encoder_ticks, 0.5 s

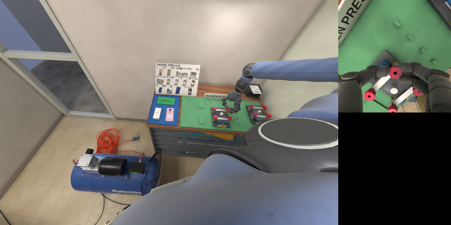R joints 50 90 -80 97 -60 -4 -89, 473 -781 78, 1 1 -100, -100 -9 -1, 20, tips 0 -23 159, 15 18 159, -15 22 160. Torso joints 930. Base. Head -28 52. Camera 120 -47 878, 54 -28 -79, -47 -88 -1
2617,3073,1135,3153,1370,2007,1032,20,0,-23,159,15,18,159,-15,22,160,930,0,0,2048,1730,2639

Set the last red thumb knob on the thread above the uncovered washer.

2604,3073,1143,3151,1376,2008,1317,5,0,-18,157,15,15,158,-15,17,158,930,0,0,2048,1731,2639
